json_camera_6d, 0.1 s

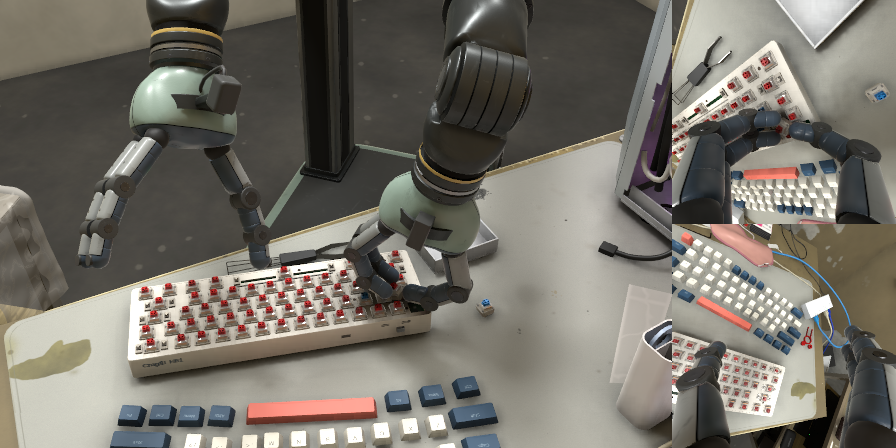R -126 21 609, -1 100 -6, -79 -5 -62, 126, tips 0 -75 145, 12 74 147, -12 74 147. L 59 69 739, -22 71 67, 90 42 -15, 7, tips 0 14 129, 12 -11 131, -12 -10 131. Camera 576, -2 -75 -66
{"right": {"position": [-0.126, 0.021, 0.609], "rotation": [0.617, -0.041, -0.786, -0.787, -0.045, -0.615], "gripper": 0.126, "thumb": [0.000, -0.075, 0.145], "index": [0.012, 0.074, 0.147], "middle": [-0.012, 0.074, 0.147]}, "left": {"position": [0.059, 0.069, 0.739], "rotation": [0.384, -0.570, 0.726, 0.896, 0.419, -0.146], "gripper": 0.007, "thumb": [0.000, 0.014, 0.129], "index": [0.012, -0.011, 0.131], "middle": [-0.012, -0.010, 0.131]}}

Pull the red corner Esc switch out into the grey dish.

{"right": {"position": [-0.126, 0.021, 0.609], "rotation": [0.617, -0.042, -0.786, -0.787, -0.046, -0.615], "gripper": 0.126, "thumb": [0.000, -0.076, 0.145], "index": [0.012, 0.074, 0.147], "middle": [-0.012, 0.074, 0.147]}, "left": {"position": [0.059, 0.061, 0.732], "rotation": [0.384, -0.568, 0.728, 0.896, 0.418, -0.146], "gripper": 0.005, "thumb": [0.000, 0.012, 0.128], "index": [0.012, -0.010, 0.129], "middle": [-0.012, -0.010, 0.130]}}
